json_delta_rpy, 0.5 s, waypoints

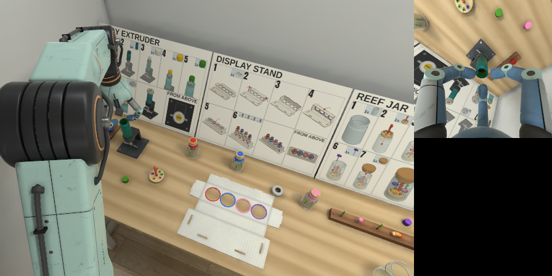R 437 282 156, -1 0 -100, -28 96 0, 30, tips 0 -23 132, 20 11 132, -20 11 133. Base. Camera 42 -145 755, 57 22 -79, 40 -92 4

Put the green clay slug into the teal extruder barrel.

{"arm": {"position": {"x": -82.5, "y": -36.0, "z": -30.0}, "rotation": {"roll": -0.3, "pitch": 0.4, "yaw": 0.3}, "index": {"index_x": -0.5, "index_y": 0.1, "index_z": -0.1}, "middle": {"middle_x": 0.1, "middle_y": 0.1, "middle_z": -0.1}}, "base": {"forward": -0.8, "left": 0.1, "turn_left": 0.0}}
